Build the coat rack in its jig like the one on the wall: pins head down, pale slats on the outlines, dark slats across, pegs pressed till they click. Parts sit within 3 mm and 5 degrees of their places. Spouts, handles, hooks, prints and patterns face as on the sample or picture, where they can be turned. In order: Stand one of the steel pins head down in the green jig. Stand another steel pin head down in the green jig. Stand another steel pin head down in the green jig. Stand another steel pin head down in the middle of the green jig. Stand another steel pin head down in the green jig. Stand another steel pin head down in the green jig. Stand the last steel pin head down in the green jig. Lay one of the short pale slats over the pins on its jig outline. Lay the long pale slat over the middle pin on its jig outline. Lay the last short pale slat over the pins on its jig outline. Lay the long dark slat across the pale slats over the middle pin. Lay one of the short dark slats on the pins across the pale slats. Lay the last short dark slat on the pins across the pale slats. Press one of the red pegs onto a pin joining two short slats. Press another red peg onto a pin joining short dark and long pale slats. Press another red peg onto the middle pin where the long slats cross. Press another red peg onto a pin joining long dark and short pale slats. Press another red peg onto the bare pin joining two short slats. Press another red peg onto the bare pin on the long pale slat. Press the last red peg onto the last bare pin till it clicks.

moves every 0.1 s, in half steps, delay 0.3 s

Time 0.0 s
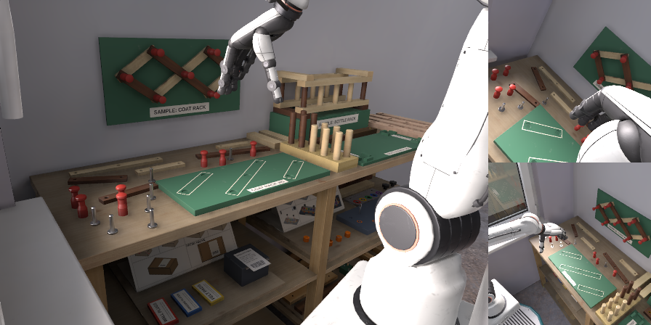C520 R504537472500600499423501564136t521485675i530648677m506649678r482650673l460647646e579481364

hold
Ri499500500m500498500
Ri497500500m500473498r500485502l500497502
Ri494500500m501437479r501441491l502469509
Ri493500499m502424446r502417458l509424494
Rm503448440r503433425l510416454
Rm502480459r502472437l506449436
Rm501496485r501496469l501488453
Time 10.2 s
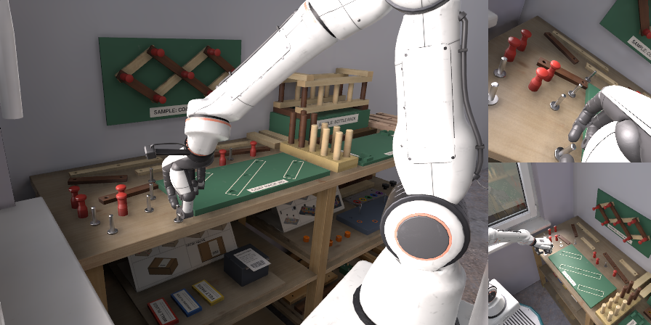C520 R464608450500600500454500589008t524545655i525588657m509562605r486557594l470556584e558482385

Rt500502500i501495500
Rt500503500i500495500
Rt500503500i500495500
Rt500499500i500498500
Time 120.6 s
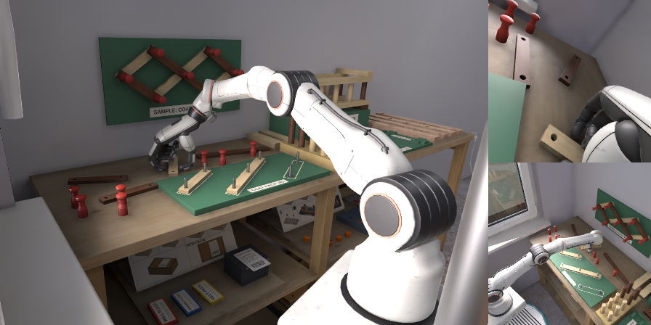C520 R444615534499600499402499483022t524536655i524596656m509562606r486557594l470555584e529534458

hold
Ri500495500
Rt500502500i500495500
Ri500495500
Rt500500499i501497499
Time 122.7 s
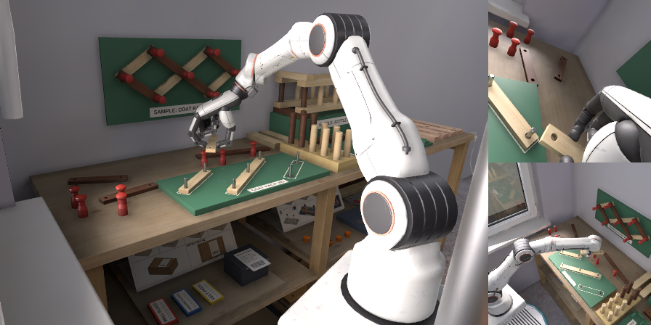C520 R479592532497600500400497501012t524543655i525589656m509563589r486560580l469560573e548505444

R607498492498516499500
R607498492498516499500
R607504492499516497500
R605508491499516497500
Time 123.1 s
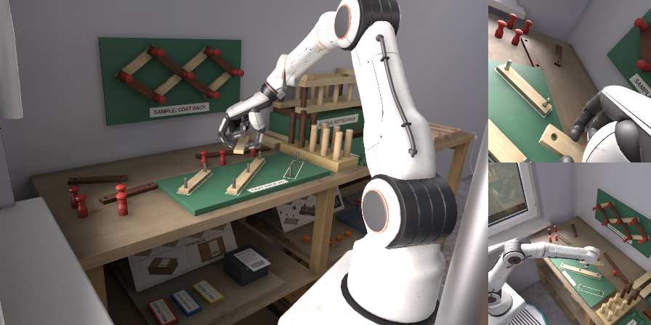C520 R502592531497600500401497514013t524543655i525589656m509564589r486561579l469560572e558496437

R602512492499514497500
R600516493499512497500
R583520493
R559518496499502497500
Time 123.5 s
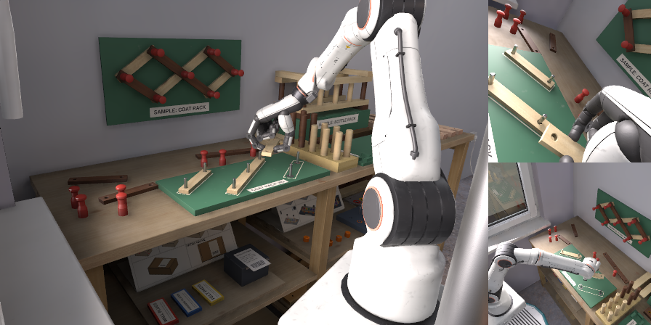C520 R525593530497600500404497526013t524543655i525589656m509564589r486561579l469560572e566492431

R533512498
hold
hold
hold
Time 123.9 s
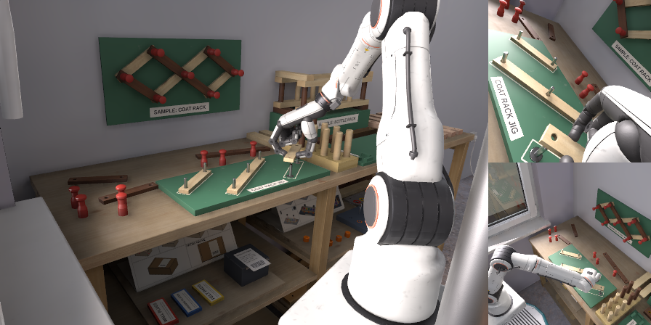C520 R541597529497600501405497530013t524543655i525589656m509564589r486561579l469560572e572491429

hold
hold
hold
R499498497
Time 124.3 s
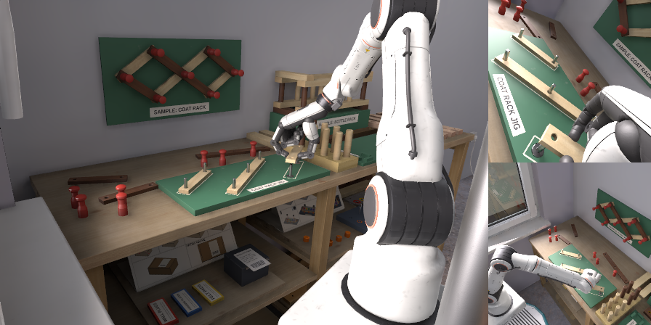C520 R542598529498600500405498530013t524543655i525589656m509564589r486561579l469560572e572491430

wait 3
R501504498
R502510496501502498500
R502512496
R501510498
R500510500502500501500
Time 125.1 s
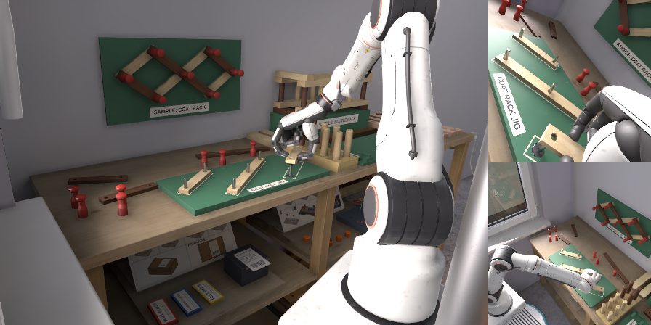C520 R542599529498600500405498530013t524543655i525589656m509564589r486561579l469560572e572491430

R498508499
R499504497
Rt504521490
R501498498
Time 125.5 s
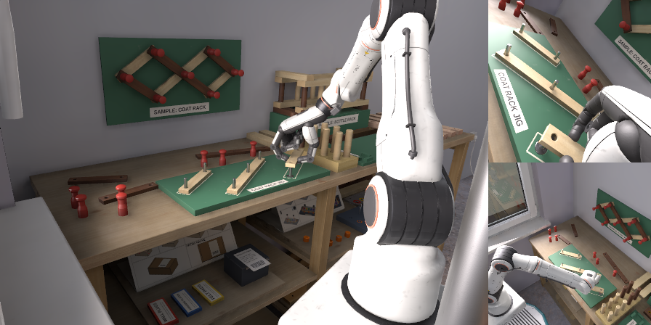C520 R542601529499600501405498531013t524543655i525589656m509564589r486561579l469560572e572491430

hold
hold
R501508498
R501518498
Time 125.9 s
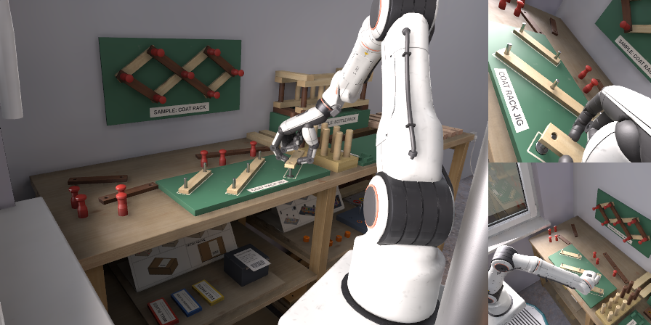C520 R542602529499600501405498531013t526542655i525588656m509564589r486561579l469560572e572491430

R499524497
R499524497
R499524497
R501522498
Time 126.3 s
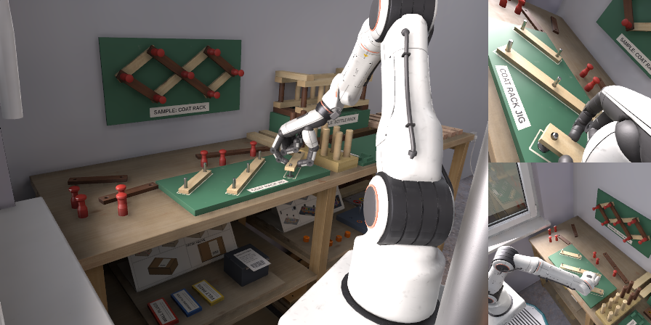C520 R542605529499600501405498531013t526542655i525588656m509564589r486561579l469560572e572492431

hold
R501502498
hold
hold
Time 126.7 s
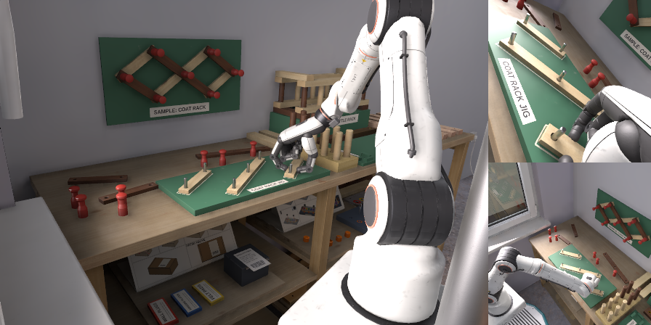C520 R542610528499600501405498531013t525542655i525588656m509564589r486561579l469560572e572493433

R501500498t502516493i503484492
Rt501506498i501494498
Rt500499500i500501500
Rt500499500
R498502499t500498500i500502500
R498498499t500498500i499502500
R496486503t500495501i499507500m500499503r500499502l500499502
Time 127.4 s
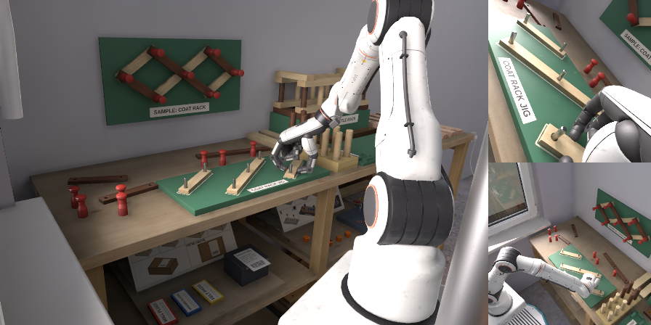C520 R542610528498600501405498531015t525541655i525589656m509564589r486561579l469560572e572493434

R491470509500502500500t499495500i499507500m500499508r500496504l500500504
R476454528500508500500t499498500i499504500m500499508r500498508l501497507
R461448547500514500500m500500509r500499506l502496506
R449450561500522500500m500500508r500499504l501498506
R443460567500530500500t500501500m500499507r500500503l501499504
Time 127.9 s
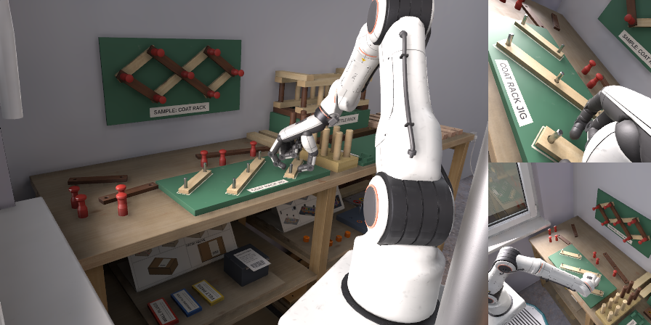C520 R541607530498600501405498532022t524536655i524596656m509563592r486559582l469559574e572493433

R439476569502534501500r500500503
R436488575502534501500r500500503l500500502
R438496576502534501500r500500503
R438498576504536500500r500500503l500500501
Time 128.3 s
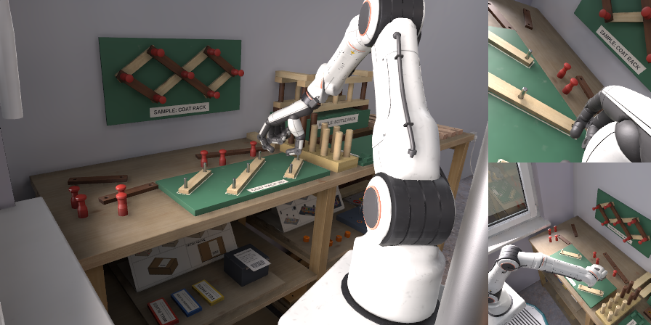C520 R531598542499600500411499546022t524536655i524597656m509562604r486557589l470556582e568495436

R436498575504536500500
R435500574504536500500
R437510573504534500500
R438522571504534500500
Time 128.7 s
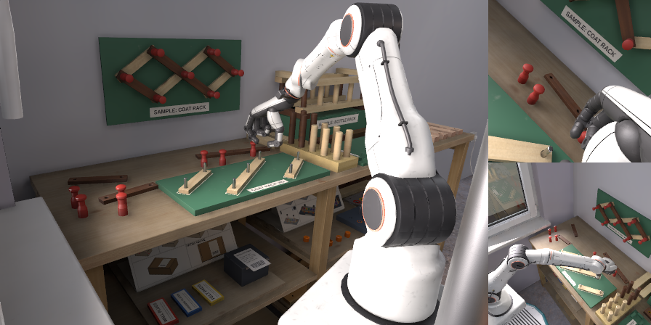C520 R518596558499600499426500568022t524536655i524597656m509562605r486557593l470555584e562500443

R445538568504530500500
R451548557506522501500
R463542543506514501500
R476528528
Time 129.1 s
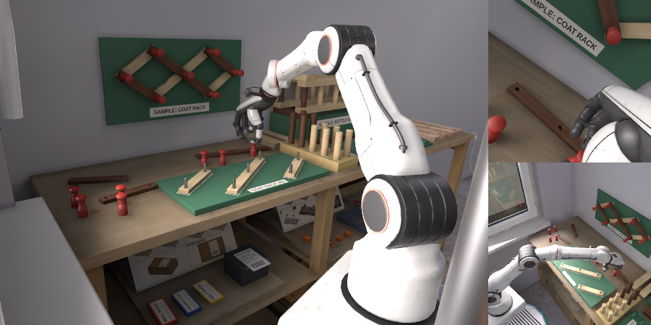C520 R504599575500600498446501584021t524537655i524597656m509562605r486557594l470555585e553511453

R490514515
hold
hold
hold
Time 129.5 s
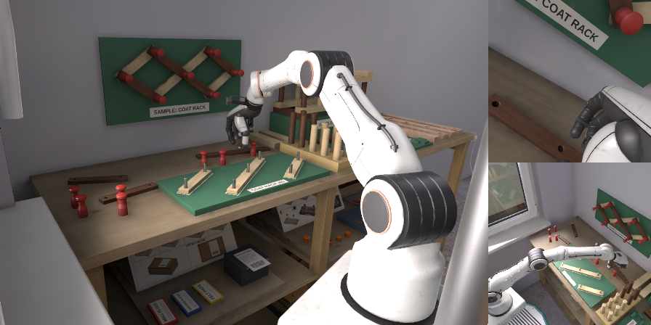C520 R496608585499600500456500590021t524537655i524597656m509562605r486557594l470555585e547524460

R500508500500500500500
R497520501
R498524499
R499518497
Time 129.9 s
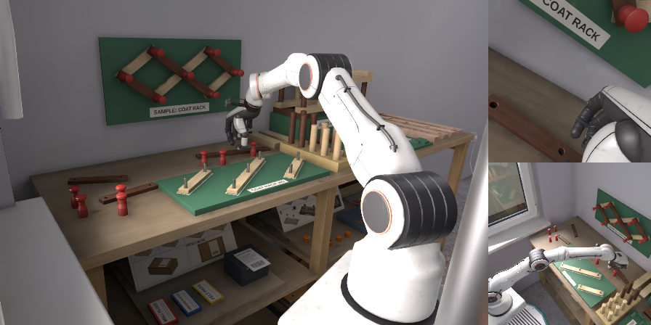C520 R495609585499600501456499590021t524537655i524597656m509562605r486557594l470555585e547524460

R501516498
R501514498
R501506498
hold
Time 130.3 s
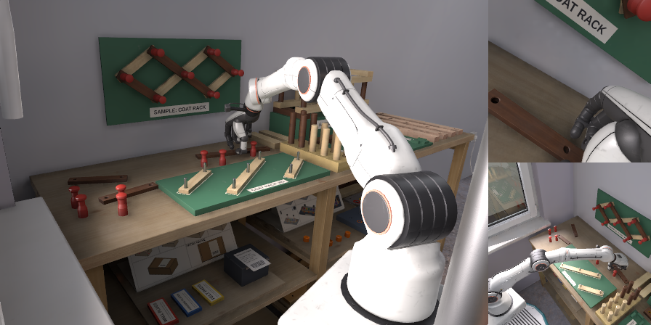C520 R495613586499600501456499590021t524537655i524597656m509562605r486557594l470555585e546526461

hold
Rt500505500i500496501
hold
Ri500495500
Ri501495500
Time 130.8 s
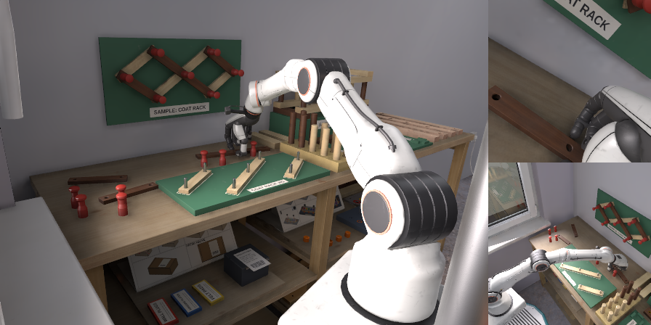C520 R495615586499600501456499590021t524537655i524597656m509562605r486557594l470555585e546527462

Rt500501500
Rt500497500i500500501
Rt501505497i501494497m500500498r500500498l500500498
Rt501515494i502486493m500500495r500500496l501500496
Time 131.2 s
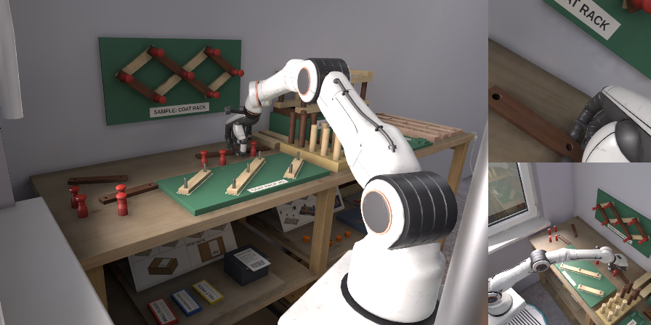C520 R495615586499600501456499590014t524541655i525591656m509562605r486557594l470555585e546527462

Rt502521491i503481490r500500496l501501496
Rt502519493i503482492m500500495r500500496l501501496
R501492498t503520492i504480491m500500496r500500496l501501496
R501480498m500500496r499500496
R506460497505496498500m500500496r499501496l500501497
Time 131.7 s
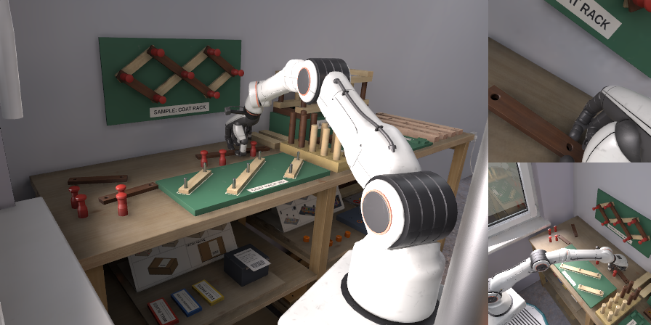C520 R495615586499600501456499590012t524542653i525589655m509562601r486557590l470556581e546527462

R516442495513490498500t502521491m500500496r500501496l500501497
R527428488518486496500m500500496r500501496l500501497
R538416477521484495500m500501496r500501497l500501497
R538414459518490496500
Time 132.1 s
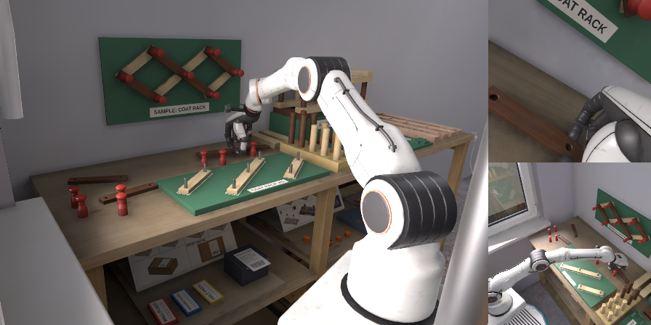C520 R496612586500600502455498589011t525542654i526589656m509562595r486557585l470557577e547525461

R536424438513500498500m500502498r499502498l500501499
R525446420504510500500
R512470411496520500500
R501488407489526496500r500502499
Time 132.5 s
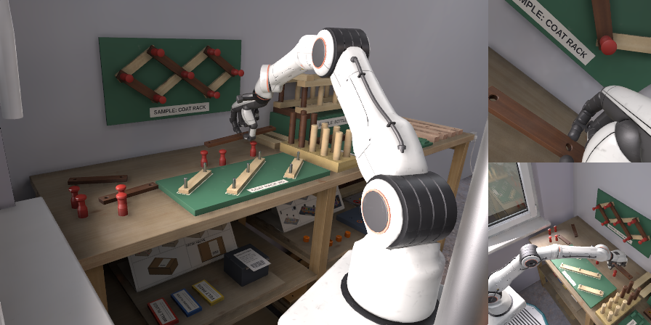C520 R503595582501599517447487583012t525543654i526589656m509563590r486558581l469559573e552509450

R493500412485528494500
R488506414485530494500
R485510410484530491500
R485512406487528491500
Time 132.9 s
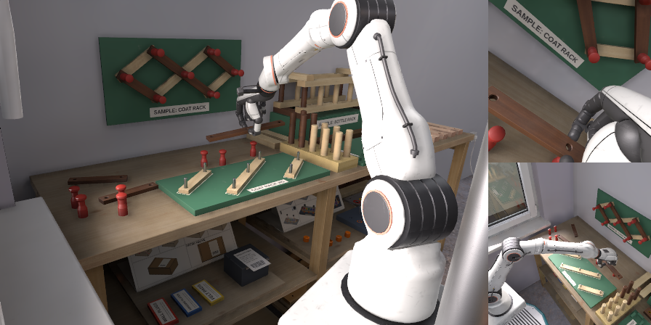C520 R507587564504599517458486590013t525543654i526589656m509564589r486560580l469559573e555494433

R491516399490526492500
R500520400494522499500
R514524407495518509500
R523528417496516516500
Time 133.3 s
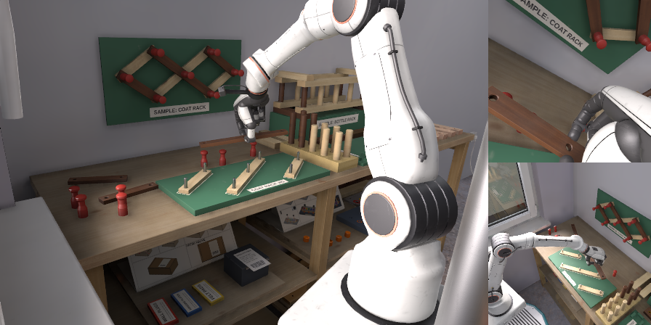C520 R504589544510599506477496597013t525543654i526589656m509564589r486561579l469559573e553489422

R522526439496514516500
R515520465496510511500
R506510485
hold
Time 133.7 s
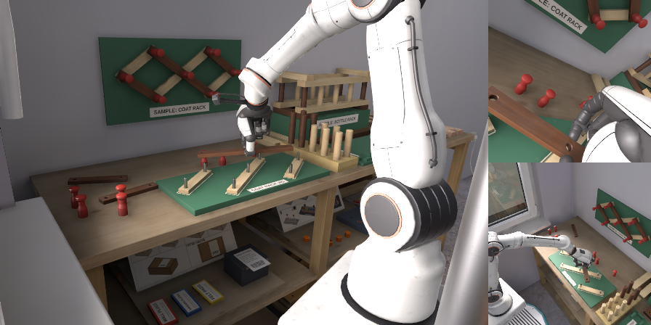C520 R507594524505600503491498600013t525543654i526589656m509564589r486561579l469559573e557484409

hold
hold
R503504499499502502500
R503510499499506502500
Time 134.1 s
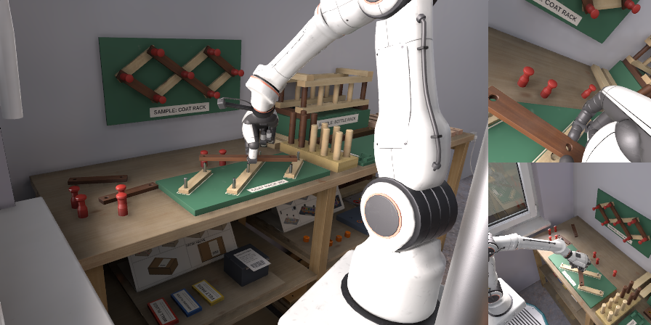C520 R508597519500600501496499600013t525543654i526589656m509564589r486561579l469559573e559483406

R503514499
R500514500
R501514498
R501512498
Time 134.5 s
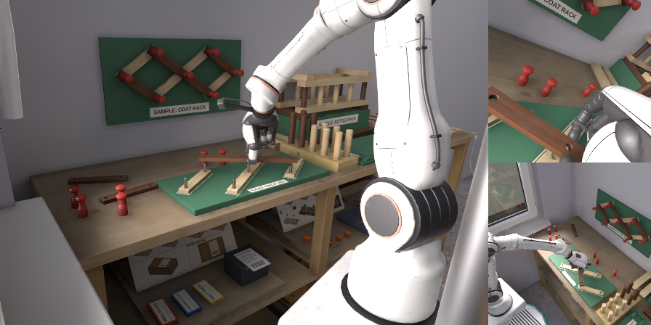C520 R508599519500600501498499600013t525543654i526589656m509564589r486561579l469559573e559483407

hold
hold
hold
hold
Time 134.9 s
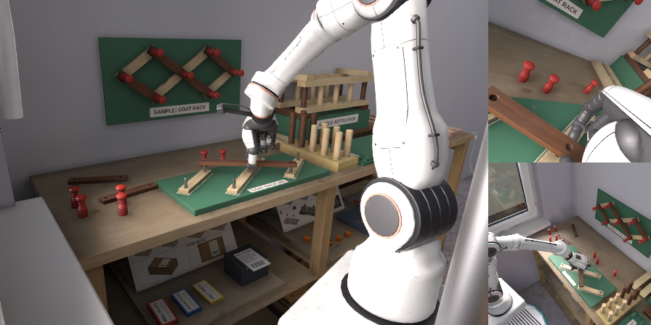C520 R508602519500600501498499600013t525543654i526589656m509564589r486561579l469559573e558484409

R501510498
R501520498
R501524498
R500520500502500501500
hold
